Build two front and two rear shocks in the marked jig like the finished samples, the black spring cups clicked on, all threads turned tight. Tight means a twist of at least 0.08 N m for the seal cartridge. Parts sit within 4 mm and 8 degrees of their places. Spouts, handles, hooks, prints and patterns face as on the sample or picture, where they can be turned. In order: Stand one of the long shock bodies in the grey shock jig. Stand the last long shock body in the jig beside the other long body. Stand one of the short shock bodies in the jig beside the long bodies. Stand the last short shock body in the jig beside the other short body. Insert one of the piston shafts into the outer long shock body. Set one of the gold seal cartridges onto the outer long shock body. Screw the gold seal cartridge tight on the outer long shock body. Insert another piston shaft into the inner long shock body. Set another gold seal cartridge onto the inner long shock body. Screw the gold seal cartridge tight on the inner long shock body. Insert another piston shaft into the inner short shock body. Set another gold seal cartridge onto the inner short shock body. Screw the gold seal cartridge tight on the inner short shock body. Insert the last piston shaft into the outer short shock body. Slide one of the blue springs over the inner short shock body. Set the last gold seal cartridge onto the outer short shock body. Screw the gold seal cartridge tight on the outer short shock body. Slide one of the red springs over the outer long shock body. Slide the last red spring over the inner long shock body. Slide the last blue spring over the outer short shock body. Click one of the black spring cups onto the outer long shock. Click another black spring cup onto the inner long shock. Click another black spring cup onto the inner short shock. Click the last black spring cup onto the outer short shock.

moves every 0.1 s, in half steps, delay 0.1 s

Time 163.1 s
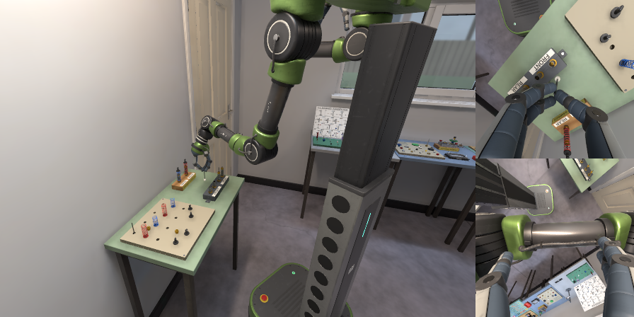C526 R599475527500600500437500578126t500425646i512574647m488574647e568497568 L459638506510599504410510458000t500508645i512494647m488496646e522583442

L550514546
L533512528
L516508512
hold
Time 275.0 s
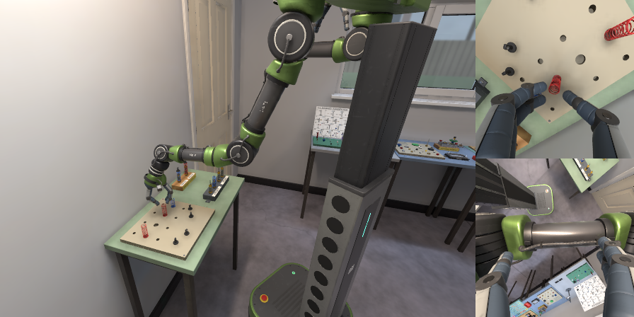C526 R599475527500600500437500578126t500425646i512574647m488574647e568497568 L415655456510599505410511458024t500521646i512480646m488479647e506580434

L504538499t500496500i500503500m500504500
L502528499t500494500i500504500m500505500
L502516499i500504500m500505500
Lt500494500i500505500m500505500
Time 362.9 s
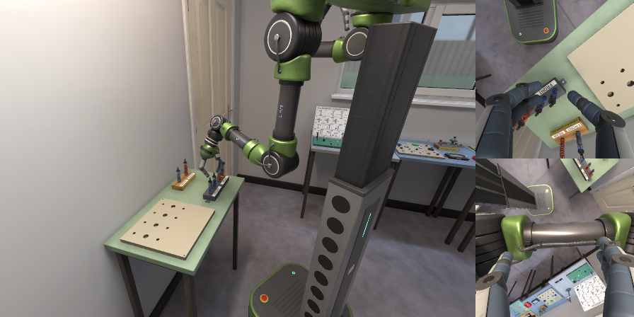C526 R599475527500600500437500578126t500425646i512574647m488574647e568497568 L471631482510599505413511453039t500529646i512472647m488472646e538586423

done
